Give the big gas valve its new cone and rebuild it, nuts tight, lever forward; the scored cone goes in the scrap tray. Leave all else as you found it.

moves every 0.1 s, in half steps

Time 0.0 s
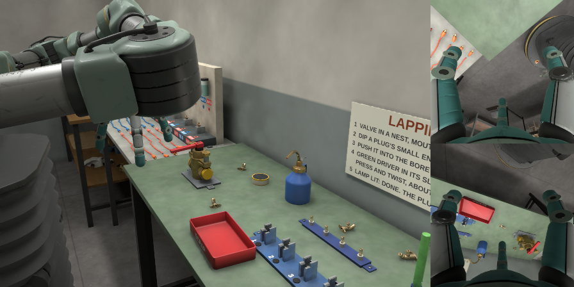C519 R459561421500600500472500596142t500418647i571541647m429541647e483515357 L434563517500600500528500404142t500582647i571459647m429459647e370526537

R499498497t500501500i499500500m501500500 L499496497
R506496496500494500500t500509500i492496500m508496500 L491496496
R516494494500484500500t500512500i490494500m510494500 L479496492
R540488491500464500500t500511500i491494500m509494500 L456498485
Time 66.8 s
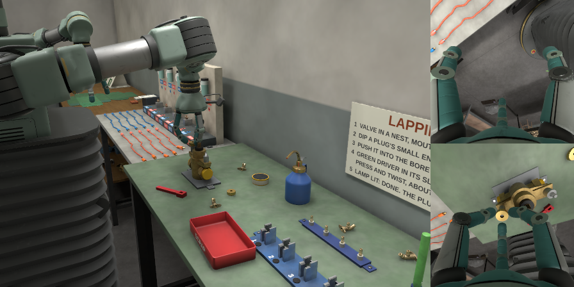C519 R481589516500600500445500416027t500478646i519511647m481511646e487513448 L386563571500600500543500410142t500582647i571459647m429459647e321524588

R499498497500666500500
R499496497500666500500
R499498497500666500500
R499498497500664500500
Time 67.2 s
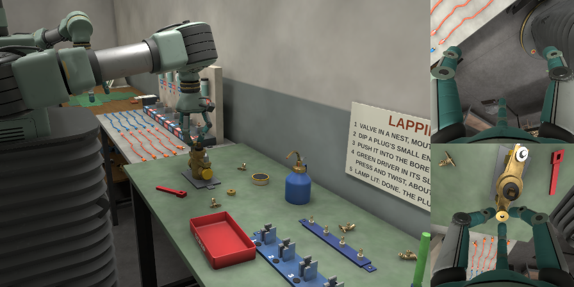C519 R481589516500600500401500489027t500478646i519511647m481511646e488515447 L386563571500600500543500410142t500582647i571459647m429459647e321524588

R499498497500664500500
R499500497501664498500e504534502
R499502497501666498500
R499508497500666500500
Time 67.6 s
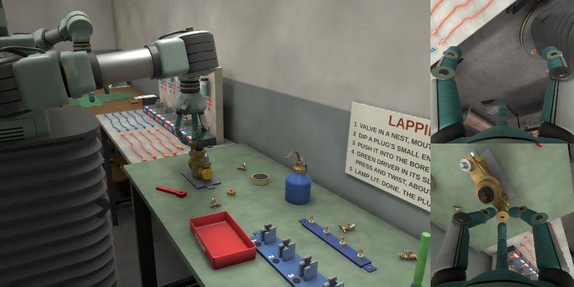C519 R481589516500600500428500570027t500478646i519511647m481511646e489520447 L386563571500600500543500410142t500582647i571459647m429459647e321524588

R499510497500658500500
R499508497500616500500
R498504499500568500500
R499500497
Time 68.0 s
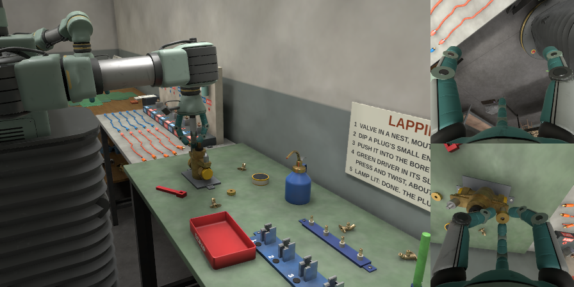C519 R481591516500600499490501599027t500478646i519511647m481511646e489524447 L386563571500600500543500410142t500582647i571459647m429459647e321524588

hold
hold
hold
Rt500503500i496498500m504498500
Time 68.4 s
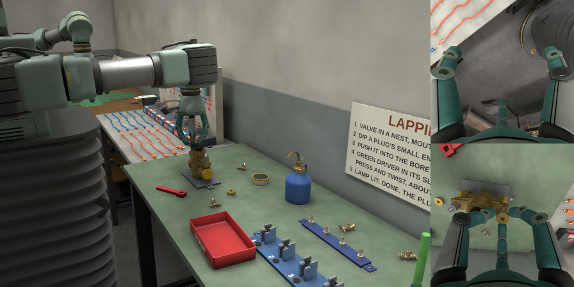C519 R481591516500600500494500600027t500478646i519511647m481511646e489525446 L386563571500600500543500410142t500582647i571459647m429459647e321524588

R499498497500494500500t500504500i495498500
R499498497500478500500t500504500i495497500m504498500
R499498497500456500500t500504500i499500499m501500500
R499498497500416500500t500502499i495497498m504498498
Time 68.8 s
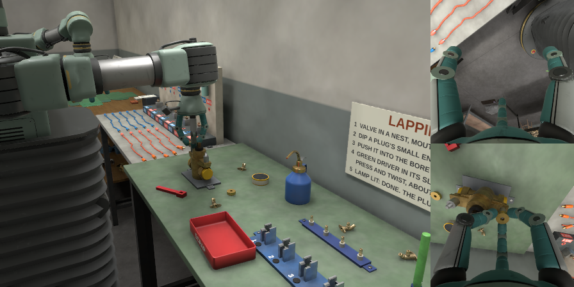C519 R481591516500600499481501598021t500482647i516510647m483509647e489524447 L386563571500600500543500410142t500582647i571459647m429459647e321524588

R499498497500380500500t500507497i488493494m511494495
R499496497500352500500t500512494i482489490m518490490
R499496497502340501500t500512494i482489490
R499496497502336501500t500513493i481488488m519491489
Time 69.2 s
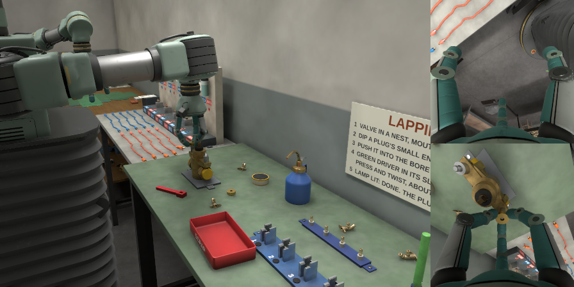C519 R481591516500600500418500558018t500483646i514509647m484508646e489521447 L386563572500600500543500410142t500582647i571459647m429459647e321524588

R499496497502334501500
R499496497500334500500i482488489
R499496497501334498500
R499496497500334500500
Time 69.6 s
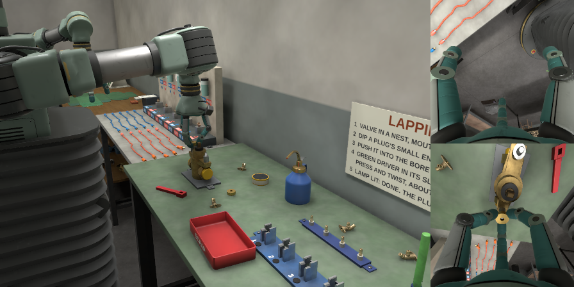C519 R481591516500600500404500473018t500483646i514509646m485508646e488517447 L386563571500600500543500410142t500582647i571459647m429459647e321524588

R499496497500334500500
R499496497500334500500
R499496497500334500500
R499496497500334500500
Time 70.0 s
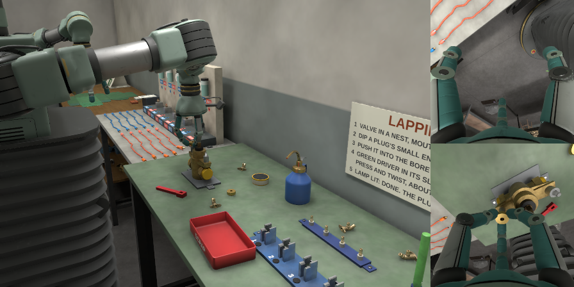C519 R481591516500600500460500409018t500483646i514508646m485508646e487514448 L386563572500600500543500410142t500582647i571459647m429459647e321524588

R499496497500334500500
R499496497500334500500
R499496497500332500500
R499496497500332500500
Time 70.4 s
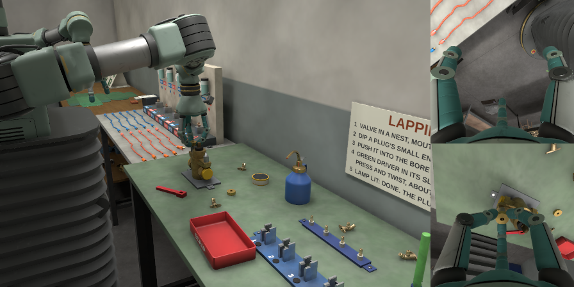C519 R481591516500600500546500411018t500483646i514508646m485508646e487511449 L386563571500600500543500410142t500582647i571459647m429459647e321524588

R499496497500334500500
R499496497500334500500
R499496497499334502500
R499496497499334502500
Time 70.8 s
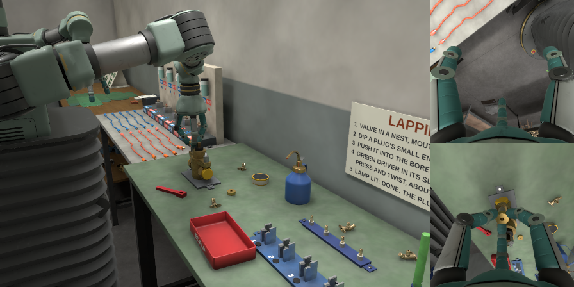C519 R481591516500600500595500469018t500483646i515508646m485508646e486509449 L386563571500600500543500410142t500582647i571459647m429459647e321524588

R499494497500334500500
R499492497500334500500
R499492497500342500500
R499494497500382500500
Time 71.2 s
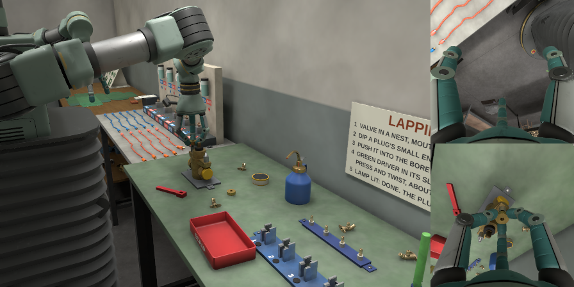C519 R481590516500600500585500553018t500483646i515508646m485508646e485508450 L386563571500600500543500410142t500582647i571459647m429459647e321524588

R499496497500430500500
hold
Rt500511495i485490491m517493491
Rt500509496i488492493m514495493
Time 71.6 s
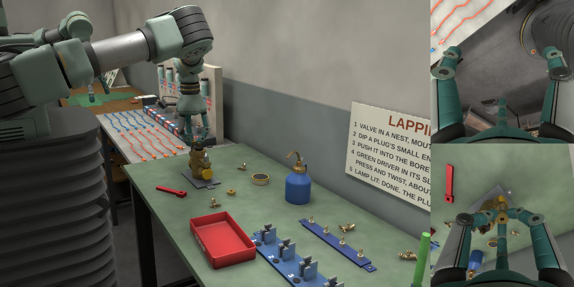C519 R481590516500600500565500576018t500483646i515508647m485508646e485507450 L386563571500600500543500410142t500582647i571459647m429459647e321524588

hold
R499494497i487492493
R499484497i486492493
R499470497500504500500
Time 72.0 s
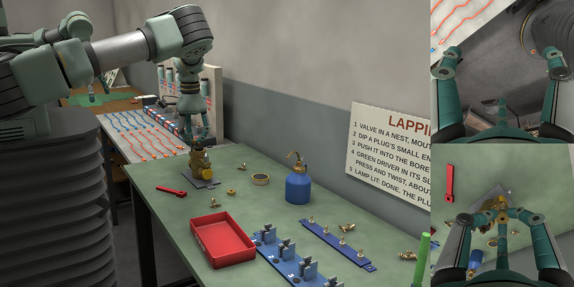C519 R481589516500600500565500576018t500483646i516508647m486509646e485507450 L386563571500600500543500410142t500582647i571459647m429459647e321524588

R499454497500520500500
R503444499500540500500
R515452505500560500500m512493493
R531472513500572500500t500510496i484492492m513492493
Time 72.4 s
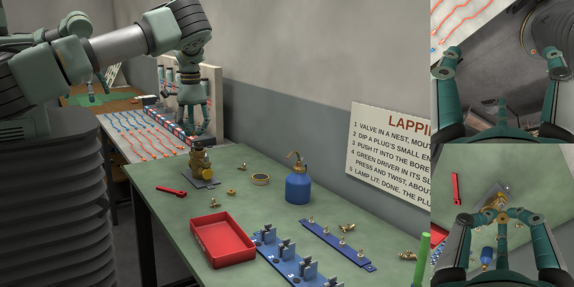C519 R482582517500600499579500561018t500483646i516508647m486509646e484503449 L386563571500600500543500410142t500582647i571459647m429459647e321524588

R552500525500582500500t500511495i483491490m515491492
R570522534500592500500t500513494i481490489m517491491
R582544538500604500500t500514493i481489489m518491490
R582560538501614498500
